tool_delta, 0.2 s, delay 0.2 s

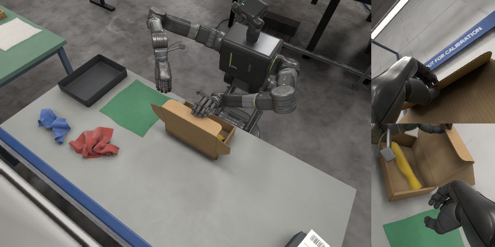R -65 879 869, 0 100 0, 18 0 -98, 25, tips 15 27 124, 21 67 125, 4 67 125, -13 67 121, -28 69 109. L 62 808 647, -56 9 -83, 5 100 8, 0, tips 15 -40 124, 22 -54 125, 4 -54 126, -13 -54 122, -28 -53 109. Base. Camera 1883, 2 80 59, 100 -3 0

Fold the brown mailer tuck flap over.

R500500501500500500501t500500500i500500500m500501501r500500500l500501500 L500513511501500500500t502490497i499505498m500506497r501504498l500500500 B500500500
